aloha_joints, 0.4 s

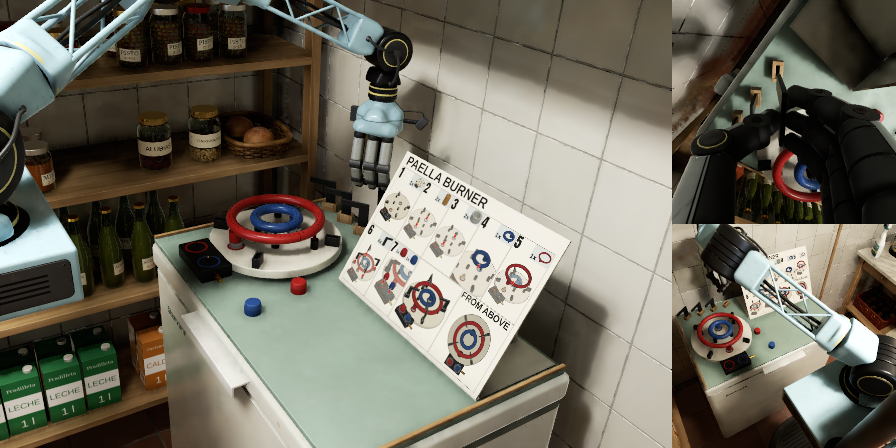R joints -37 64 -48 71 45 67 130, 862 165 1033, -5 -4 -100, -80 -60 6, 1, tips 0 -14 176, 30 10 178, 0 10 178, -30 10 178. Torso joints 651. Base. Camera 19 -906 1623, 51 73 -46, 83 -55 5
[-0.640, 1.123, -0.839, 1.236, 0.783, 1.166, 2.271, 0.01, 0.000, -0.014, 0.176, 0.030, 0.010, 0.178, 0.000, 0.010, 0.178, -0.030, 0.010, 0.178, 0.651, 0.000, 0.000, 0.000]

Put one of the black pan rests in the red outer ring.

[-0.692, 0.981, -0.762, 1.398, 0.694, 1.072, 1.799, 0.00, 0.000, -0.001, 0.170, 0.030, 0.004, 0.176, 0.000, 0.003, 0.176, -0.030, 0.005, 0.176, 0.651, 0.000, 0.000, 0.000]
